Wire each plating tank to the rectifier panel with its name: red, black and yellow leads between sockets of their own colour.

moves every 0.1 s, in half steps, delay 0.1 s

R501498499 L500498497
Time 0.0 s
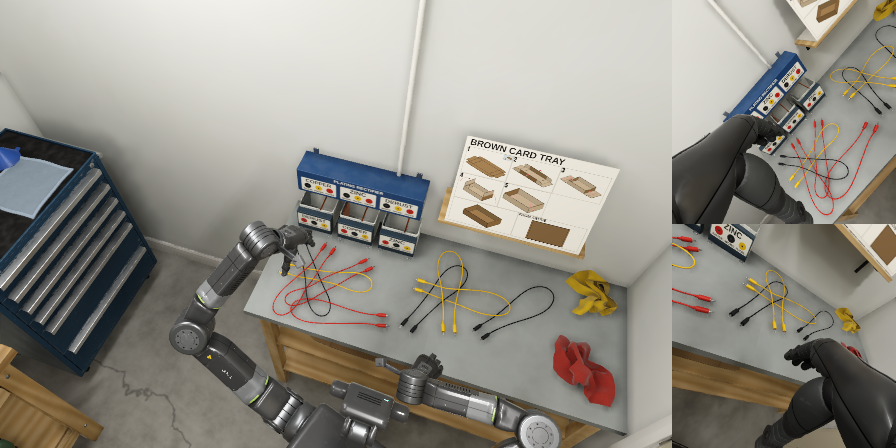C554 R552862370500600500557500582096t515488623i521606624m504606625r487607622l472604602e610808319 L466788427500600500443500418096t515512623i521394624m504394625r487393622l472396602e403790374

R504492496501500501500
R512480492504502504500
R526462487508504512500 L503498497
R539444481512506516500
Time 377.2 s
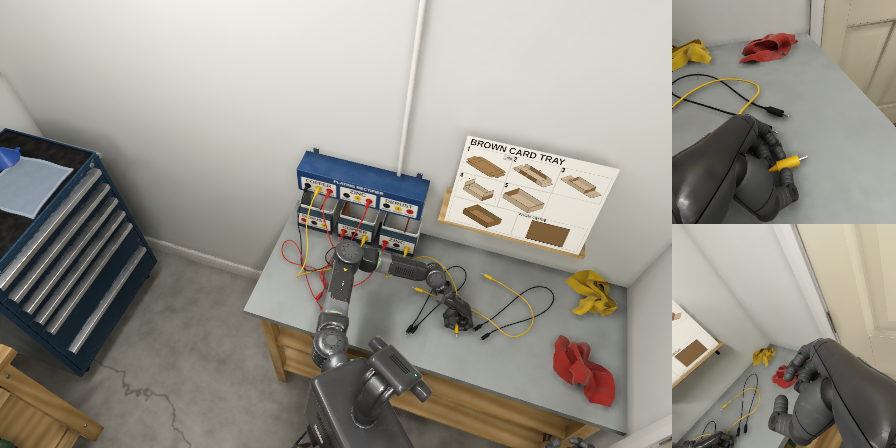C554 R624810316490542590599501511010t517529606i518564608m506543574r490540566l478539559e577836212 L595904426492587451401500516002t518467606i519442607m506457574r490460566l479461559e500848464

L497502500t500489495i501510495m500500497r500500497
L497494500t500490496m500500497r500500497l501500498
L497486500m500500497l501499498
L497474500m500500497r500500497l501499498
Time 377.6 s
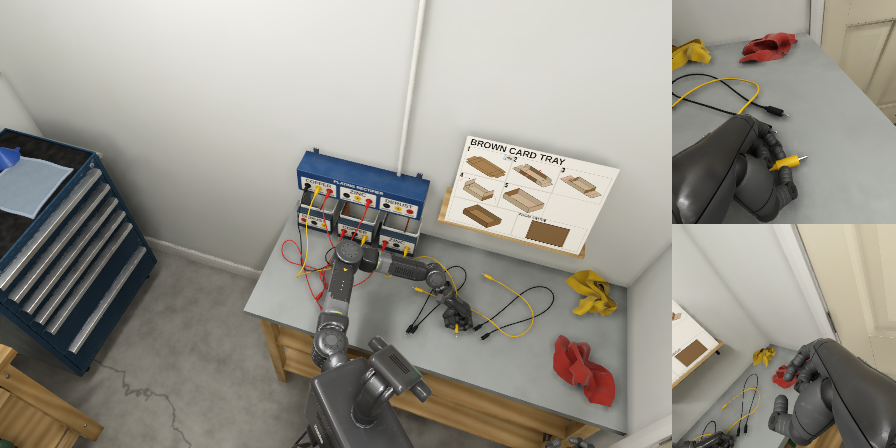C554 R624810317490542590599501511010t517529606i518564608m506543574r490540566l478539559e577836212 L595904426492587451401500516000t518465605i519443607m506457570r491460562l479461556e500848464

L497466500t501493497i502507497m500500497l500500498
L497454500497494500500t501497498i501504498m500500497r500500497l500500498
L497440500494488500500m500500497l500500498e484472503
L497422500489480499500t500496498r499499498e474466504
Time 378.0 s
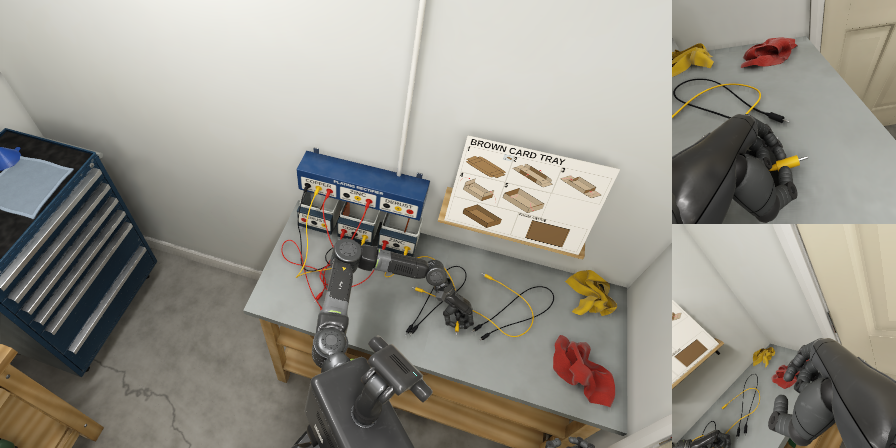C554 R624810317490542590599501511010t517529606i518564608m506543574r490540566l478539559e577836212 L595898426492586450401500515000t518465606i519443607m506457566r491460559l479460554e499846464

L496412501484472501500m500499498l500499498
L496406501482468500500
L497406500482468500500
L497404500482468498500m500499499r500498499l500499499
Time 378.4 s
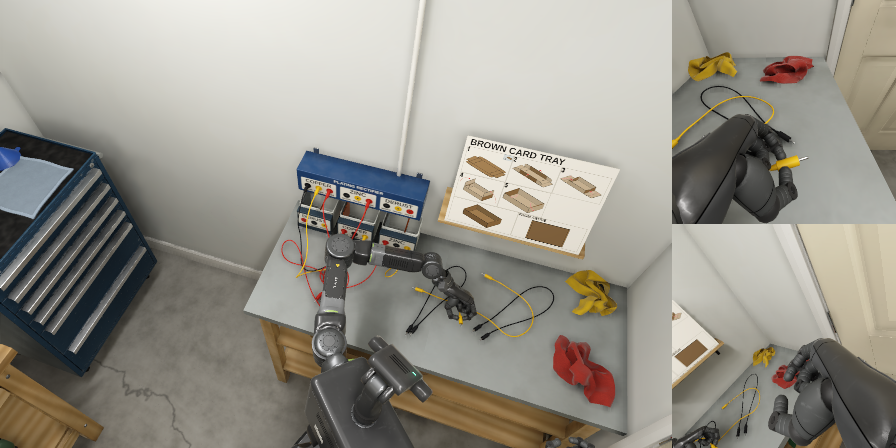C554 R624810317490542590599501511010t517529606i518564608m506543574r490540566l478539559e577836212 L595882426501582442400500498001t518465606i519443607m506456563r490459557l479459551e493840465

L497406500482468498500
L497410500483468496500e469470498
L497418500485470498500
L499434499489478497500
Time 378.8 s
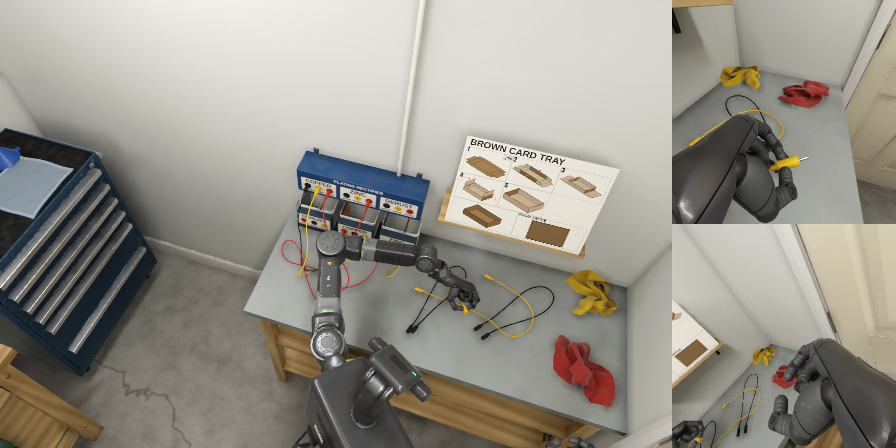C554 R624810317490542590599501511010t517529606i518564608m506543574r490540566l478539559e577836212 L595864425516574435403500476002t518465606i519443607m506455563r490458556l478458551e487835465

L499456499492484497500
L499476499
hold
hold
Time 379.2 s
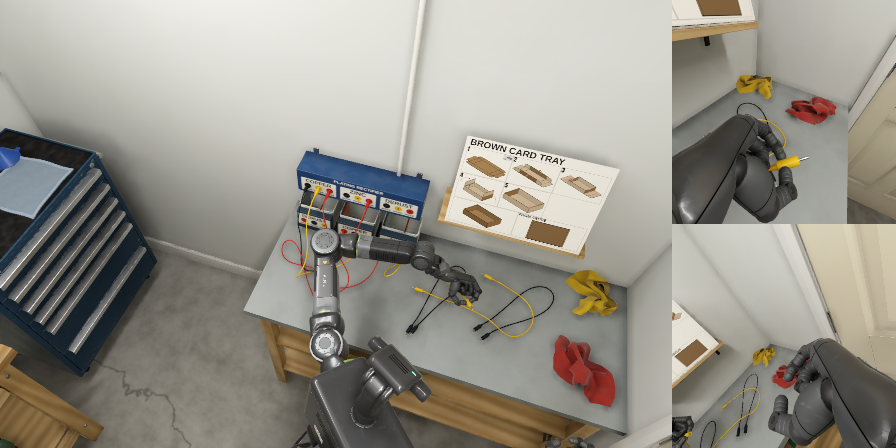C554 R624810317490542590599501511010t517529606i518564608m506543574r490540566l478539559e577836212 L595854425525570433407500465002t518465606i519443607m506455563r490457556l478458550e484832465

hold
hold
hold
L500498500
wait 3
B500499503
B502498510
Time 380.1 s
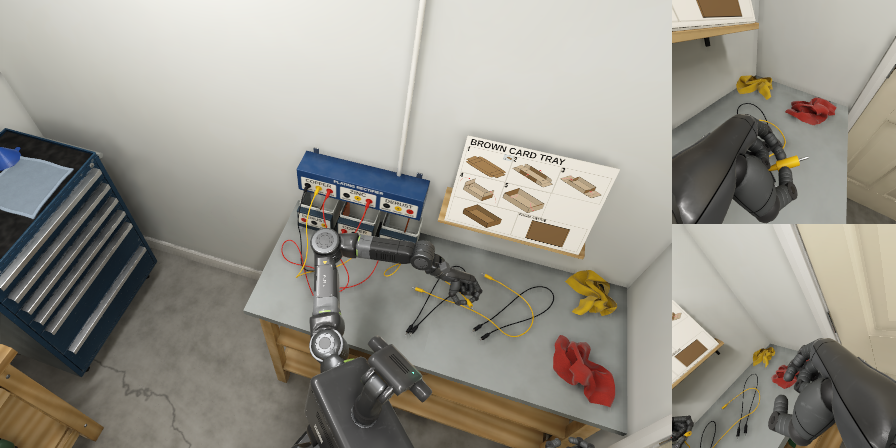C554 R624810317490542590599501511010t517529606i518564608m506543574r490540566l478539559e577836212 L596854425525570433406500465002t518465606i519443607m506455563r490457556l478458550e484832465

B505496522
B507493534
B509491545
L501500499t501496499 B512489553
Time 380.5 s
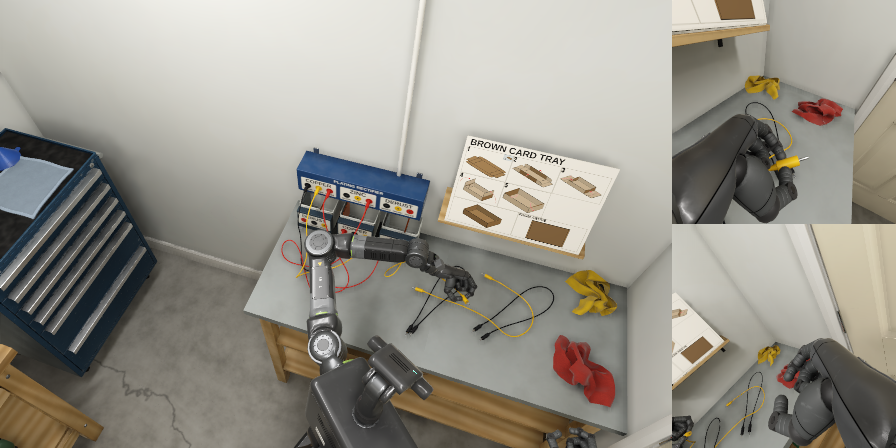C554 R627810323485542589599500517010t517529606i518564608m506543574r490540566l478539559e586836216 L592854430529570434409500459002t518465606i519443607m506455563r490457556l478458550e478832463

B514488562
B515486570
B516486575
B517485578
